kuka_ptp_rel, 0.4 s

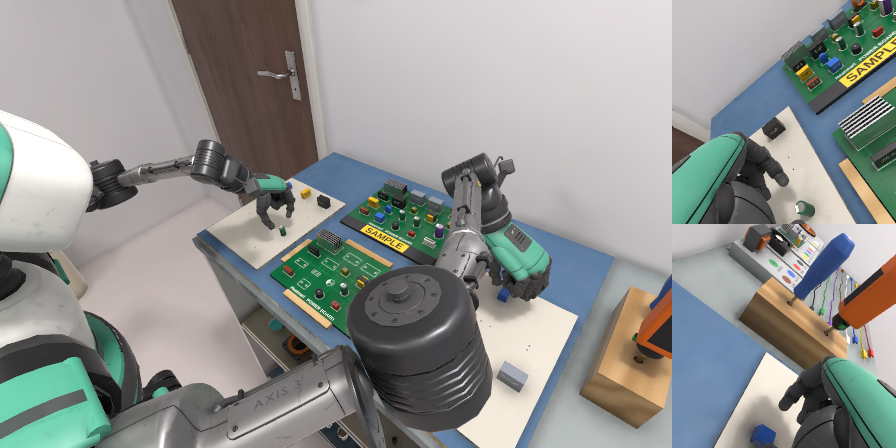R joints 122 33 -118 62 77 -96 116, 667 -353 60, 0 0 -100, -1 -100 0, 21, tips 15 21 124, 15 71 125, 7 44 74, -10 40 66, -21 39 59. L joints 84 49 -63 125 48 -92 65, 528 120 72, 0 0 -100, -100 0 0, 22, tips 15 -21 124, 15 -72 125, 6 -44 74, -10 -40 66, -21 -39 59. Torso joints 127. Base. Camera 216 -425 551, 51 57 -64, 69 -72 -10

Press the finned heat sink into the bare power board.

R: GRIP(21.3)
L: PTP_REL {A1 -0.70, A2 0.41, A3 -0.01, A4 0.12, A5 -0.12, A6 0.77, A7 0.18}
L: GRIP(19.7)
L: SET_thumb({thumb_x 0.1, thumb_y -0.6, thumb_z -0.2})
L: SET_index({index_x 0.2, index_y 1.4, index_z 0.3})
L: SET_ring({ring_x 0.1, ring_y 1.2, ring_z 0.3})
